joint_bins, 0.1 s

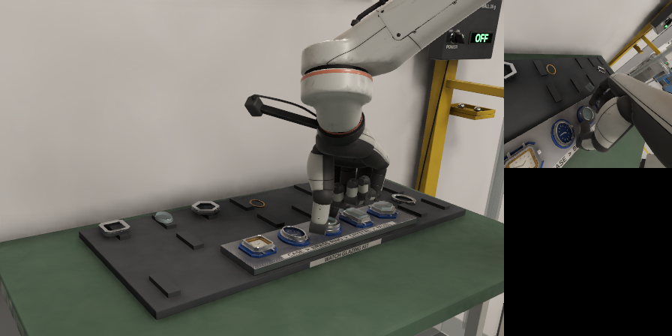R joints -58 33 98 -63 72 103, 477 408 32, 0 0 -100, 77 -63 0, 27, tips 23 33 155, 23 101 157, 9 61 102, -14 58 88, -31 56 80. Torso joints 523. Base. Camera -233 758 370, 91 -28 -30, -28 -96 5

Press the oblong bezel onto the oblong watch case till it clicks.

128 128 128 128 128 128 51 128 128 128 128 128 128 128 128 128 128 128 129 128 128 128 128 128 128 128
